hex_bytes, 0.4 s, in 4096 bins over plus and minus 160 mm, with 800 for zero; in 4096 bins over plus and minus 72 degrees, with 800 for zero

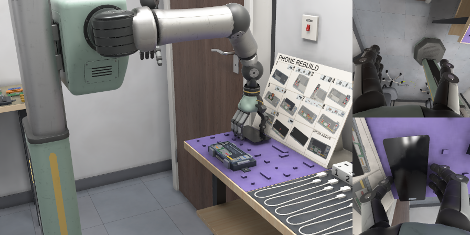R 249 611 1507, -2 100 0, -92 -2 -39, 80, tips 0 -50 145, 23 48 147, 0 48 147, -23 48 147. L -112 377 1776, 0 100 0, 40 0 -92, 126, tips 0 76 145, 23 -74 147, 0 -74 147, -23 -74 147. Base. Camera 632, -2 34 94, 100 4 0

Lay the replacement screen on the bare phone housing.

80480380080080080071C80084F8008007BB8008007BB8008007B8800800800800800800800000800800800800800800800800800800800800800800800
